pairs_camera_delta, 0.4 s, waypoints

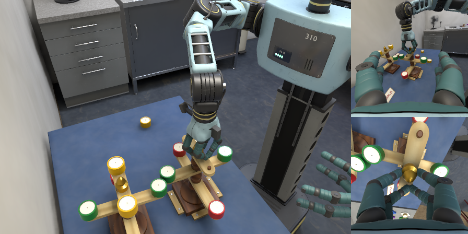R 75 98 779, 3 76 65, 77 -43 47, 23, tips 19 -20 130, 19 20 131, -19 4 126, -19 -5 126. L 293 128 583, -78 -35 53, 63 -40 67, 112, tips 19 66 131, 19 -66 131, -19 -66 131, -19 66 131. Base. Camera 808, -1 -76 -65

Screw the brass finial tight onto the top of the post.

R: position x=-9 y=+2 z=-4 rotation rx=-0.1 ry=+22.9 rz=+19.7 grip=-15 thumb thumb_x=+0 thumb_y=+30 thumb_z=-16 index index_x=+0 index_y=-44 index_z=-31 middle middle_x=+0 middle_y=-30 middle_z=-24 ring ring_x=+0 ring_y=+30 ring_z=-24 | L: position x=+0 y=+0 z=+0 rotation rx=-0.1 ry=+0.0 rz=+0.0 | base forward=+0 left=+0 turn_left=+0.0
